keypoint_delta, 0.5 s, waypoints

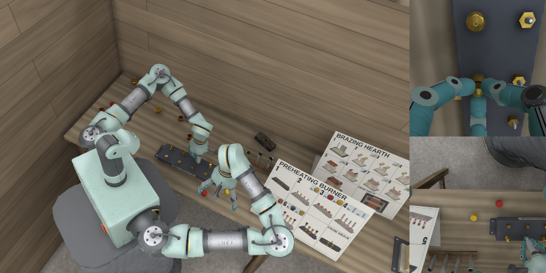R 168 1074 528, 0 100 0, -58 0 82, 142, tips 0 -82 147, 71 41 147, -71 41 147. L 96 1315 815, 0 100 0, 6 0 -100, 8, tips 0 12 146, 10 -6 146, -11 -6 146. Base. Camera 2232, 8 81 58, 99 -10 0

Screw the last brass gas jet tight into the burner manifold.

R500500500 L499500500481500522522500477t500493497i490506494m512505494 B500499500
